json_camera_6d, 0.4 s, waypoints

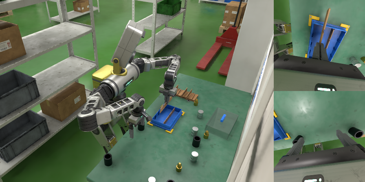R 2 221 1295, -1 82 57, -51 49 -71, 110. L 208 76 1575, -2 83 55, 86 30 -42, 2. Base. Camera 1059, 1 -82 -57
{"right": {"position": [0.002, 0.221, 1.295], "rotation": [0.862, 0.292, -0.414, -0.507, 0.487, -0.712], "gripper": 0.110}, "left": {"position": [0.208, 0.076, 1.575], "rotation": [0.514, -0.464, 0.722, 0.858, 0.298, -0.419], "gripper": 0.002}, "base": [0.000, 0.000, 0.000]}

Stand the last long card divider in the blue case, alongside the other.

{"right": {"position": [0.002, 0.221, 1.295], "rotation": [0.862, 0.292, -0.414, -0.507, 0.488, -0.711], "gripper": 0.110}, "left": {"position": [0.185, 0.112, 1.551], "rotation": [0.513, -0.459, 0.726, 0.858, 0.297, -0.418], "gripper": 0.000}, "base": [0.000, 0.000, 0.000]}
